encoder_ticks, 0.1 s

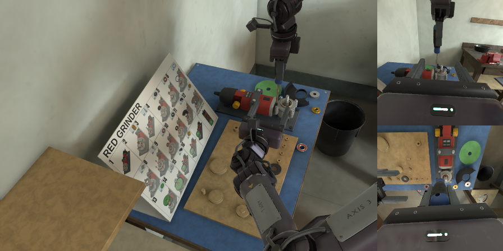R joints 111 42 -118 114 -72 11 -25, 421 -176 227, -5 0 -100, 7 -100 -1, 33. L joints 48 44 -94 94 4 40 -132, 412 -54 192, 0 -100 0, -100 0 0, 75. Torso joints 849. Base. Camera 269 607 898, 36 -55 -75, -90 -43 -12
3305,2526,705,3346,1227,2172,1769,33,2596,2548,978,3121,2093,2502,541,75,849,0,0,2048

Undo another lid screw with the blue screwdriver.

3289,2548,724,3351,1228,2161,2087,0,2595,2546,977,3120,2094,2502,541,75,849,0,0,2048
